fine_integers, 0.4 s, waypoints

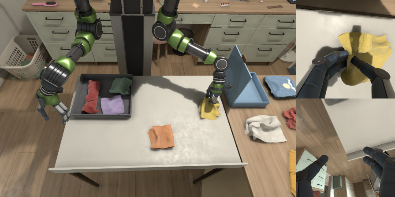R 465 -351 162, 42 0 -91, 20 98 9, 77, tips 0 -48 145, 12 46 146, -12 46 146. L 288 450 38, -1 0 -100, 100 0 -1, 2, tips 0 18 144, 12 -2 144, -12 0 145. Base. Camera 828 35 868, -55 5 -83, 4 100 3
46496,-35077,16162,2942,26950,636,7707,0,-4778,14521,1152,4642,14641,-1151,4636,14633,28832,45011,3824,-22215,-22117,28,152,0,1779,14375,1152,-195,14444,-1152,31,14476,0,0,0

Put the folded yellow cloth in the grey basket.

46479,-35098,16146,2942,26949,641,7764,0,-4807,14521,1151,4679,14640,-1152,4674,14633,29598,44282,8570,-22427,-21857,167,0,0,642,13923,1151,500,14147,-1152,720,14103,-2,-22,-2
